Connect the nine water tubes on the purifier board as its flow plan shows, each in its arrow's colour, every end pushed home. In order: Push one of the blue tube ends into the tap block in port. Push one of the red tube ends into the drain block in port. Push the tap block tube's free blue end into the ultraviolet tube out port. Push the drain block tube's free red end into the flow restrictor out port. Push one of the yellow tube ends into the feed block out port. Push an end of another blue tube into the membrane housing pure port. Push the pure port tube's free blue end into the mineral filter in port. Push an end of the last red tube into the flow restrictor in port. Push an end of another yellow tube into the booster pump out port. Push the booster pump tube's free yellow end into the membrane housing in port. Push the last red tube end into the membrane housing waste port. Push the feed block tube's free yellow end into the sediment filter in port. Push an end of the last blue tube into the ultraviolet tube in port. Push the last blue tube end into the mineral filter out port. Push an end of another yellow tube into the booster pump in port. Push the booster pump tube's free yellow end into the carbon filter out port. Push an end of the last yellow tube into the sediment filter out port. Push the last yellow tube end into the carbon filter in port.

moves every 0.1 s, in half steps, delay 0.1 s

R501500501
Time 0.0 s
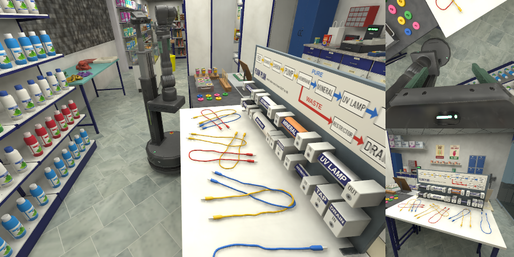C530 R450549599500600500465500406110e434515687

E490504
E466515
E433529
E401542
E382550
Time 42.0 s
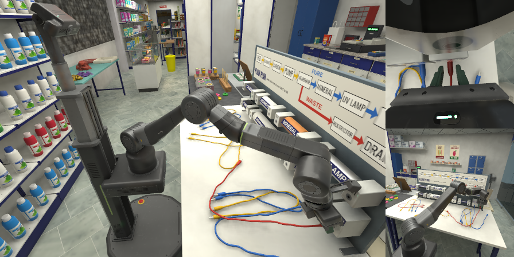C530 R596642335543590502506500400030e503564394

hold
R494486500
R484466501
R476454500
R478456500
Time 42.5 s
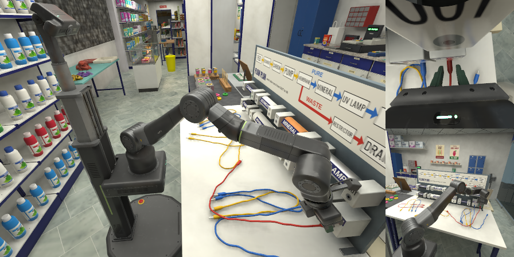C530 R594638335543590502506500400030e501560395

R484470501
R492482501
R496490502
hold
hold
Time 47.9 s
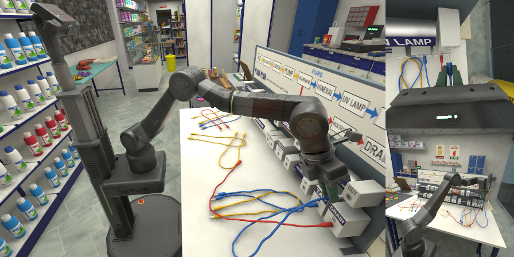C530 R589609333539590478507474404012e495548404

R502500502
hold
hold
R498498502
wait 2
R506498502
R512498503500500502500
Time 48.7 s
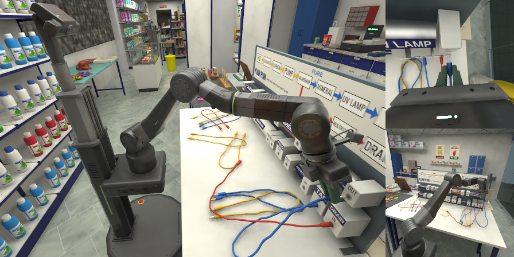C530 R590610333539590478507474404012e496549404

R514498503
R514496501500502502500
R512498501500502502500
R512498503
R518500503
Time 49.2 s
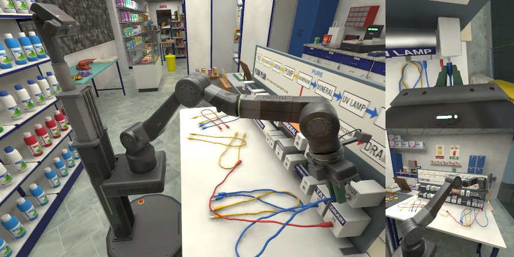C530 R594610333536591478506475404012e500554403

R522500503498500496500
R522500503
R526500504500498494500
R530502504
R532502504
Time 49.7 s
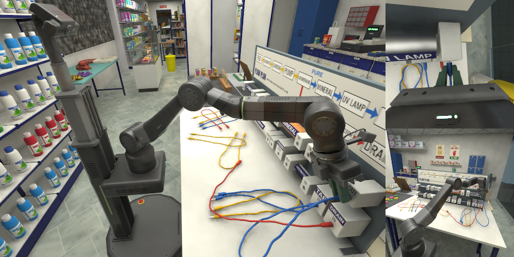C530 R596610333536591479507475403012e502557402

R526502504498500494500
hold
hold
hold
R518502503
R508500503
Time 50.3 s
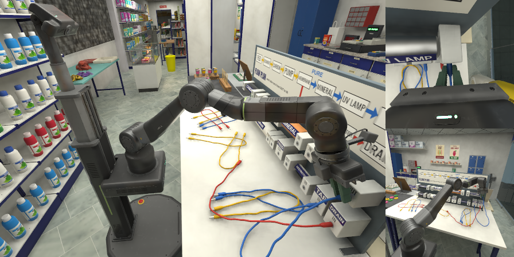C530 R597610333537591479506475403012e503557402

R500500502
R494498502
R494498504500498498500
hold
R496498504
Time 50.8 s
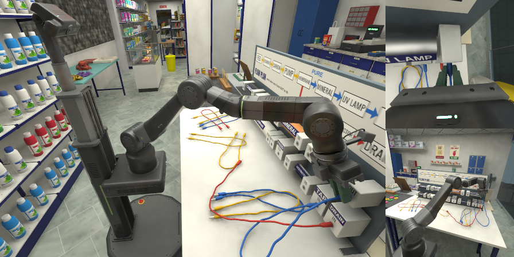C530 R597610333538590478506474404012e501555403

hold
R494498502500500500500
R494498502
R494498502500500500518
hold
hold
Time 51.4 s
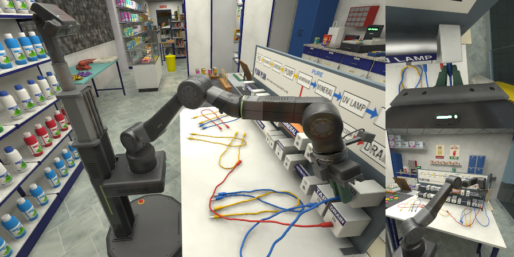C530 R596610333538590478506474404023e500554403

hold
R496494504
R489478507
R481458511
R479454513
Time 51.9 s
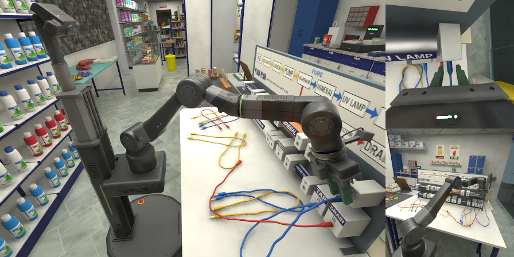C530 R595607334538590478506474404030e498552404

R481462511
R487476507
R494484504
hold
hold
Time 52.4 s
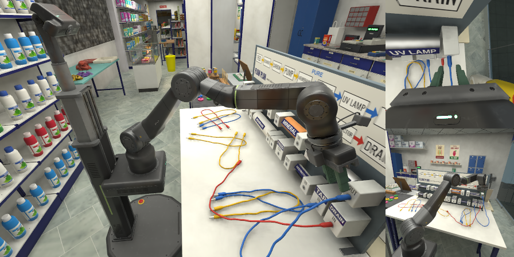C530 R592600336538590478506474404030e496549405

hold
R481504515502498502500
R462510529502494502500
R439516548502490502500
R423524565504488504503
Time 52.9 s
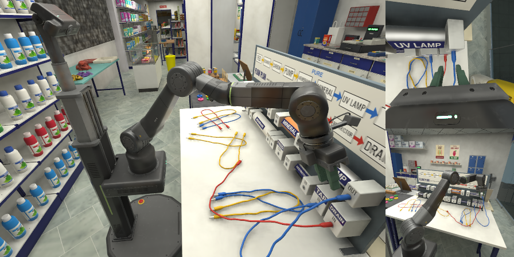C530 R582603343537591482512476404030e489541409

R418530579506484506500
R422536591507480509500
R431540601507478509500
R443542606507476511500
R458546613507474511500
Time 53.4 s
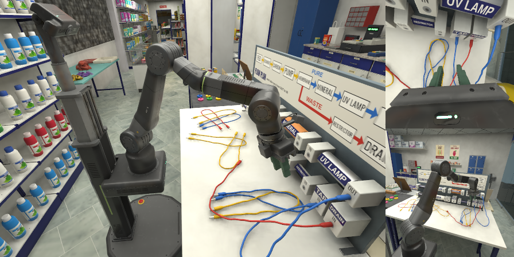C530 R564614370533594495533483407033e473528421

R472546616507474511500
R480546619505474512500
R484546617505474512500
R480546615505474510500
R472544612505476510500
